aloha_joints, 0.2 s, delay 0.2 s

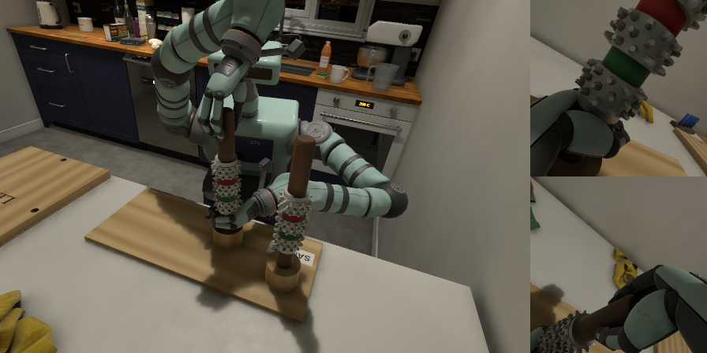R joints 159 25 -85 43 150 -145 131, 578 16 1160, -4 1 -100, 87 -49 -4, 24, tips 13 21 104, 18 57 105, 3 57 105. L joints 84 60 -51 123 39 -37 149, 567 -28 956, 0 -99 -17, -100 0 0, 0, tips 19 -52 89, 19 -33 64, 5 -27 62. Torso joints 74. Base. Camera 1020 103 1360, -84 -2 -54, -8 99 8
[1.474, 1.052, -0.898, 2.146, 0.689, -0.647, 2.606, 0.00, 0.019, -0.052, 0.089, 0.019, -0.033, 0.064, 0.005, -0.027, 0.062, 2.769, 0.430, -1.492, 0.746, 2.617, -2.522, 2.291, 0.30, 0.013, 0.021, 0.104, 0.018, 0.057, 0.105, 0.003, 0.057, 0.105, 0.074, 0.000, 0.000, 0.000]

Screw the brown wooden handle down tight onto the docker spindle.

[1.481, 1.060, -0.903, 2.145, 0.699, -0.642, 2.599, 0.00, 0.022, -0.070, 0.072, 0.018, -0.030, 0.062, 0.005, -0.027, 0.060, 2.635, 0.580, -1.207, 0.986, 2.362, -2.318, 1.892, 0.37, 0.013, 0.017, 0.104, 0.018, 0.060, 0.105, 0.003, 0.061, 0.105, 0.075, 0.000, 0.000, 0.000]
